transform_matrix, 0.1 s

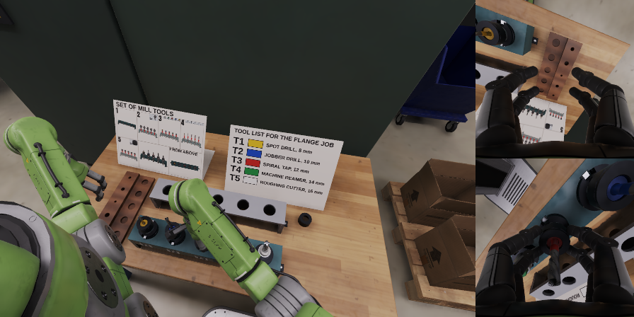R 337 184 155, 0 0 -100, 69 72 0, 36, tips 19 -27 146, 18 26 146, -18 25 146, -18 -25 146. L 355 545 256, -1 0 -100, -29 96 0, 50, tips 18 33 147, 18 -33 146, -18 -33 147, -18 33 147. Base. Camera 106 19 884, 60 13 -79, 21 -98 0
right matrix: -0.720 0.694 -0.005 0.337 0.694 0.720 -0.001 0.184 0.003 -0.004 -1.000 0.155; gripper: 0.036; thumb: 0.019 -0.027 0.146; index: 0.018 0.026 0.146; middle: -0.018 0.025 0.146; ring: -0.018 -0.025 0.146
left matrix: -0.956 -0.293 -0.006 0.355 -0.293 0.956 -0.004 0.545 0.006 -0.002 -1.000 0.256; gripper: 0.050; thumb: 0.018 0.033 0.147; index: 0.018 -0.033 0.146; middle: -0.018 -0.033 0.147; ring: -0.018 0.033 0.147
base: 0.000 0.000 0.000

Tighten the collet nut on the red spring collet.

right matrix: -0.717 0.697 -0.005 0.337 0.697 0.717 -0.001 0.183 0.003 -0.004 -1.000 0.154; gripper: 0.052; thumb: 0.019 -0.033 0.146; index: 0.018 0.035 0.146; middle: -0.018 0.034 0.146; ring: -0.018 -0.035 0.146
left matrix: -0.956 -0.293 -0.005 0.355 -0.293 0.956 -0.003 0.545 0.006 -0.001 -1.000 0.256; index: 0.018 -0.034 0.146
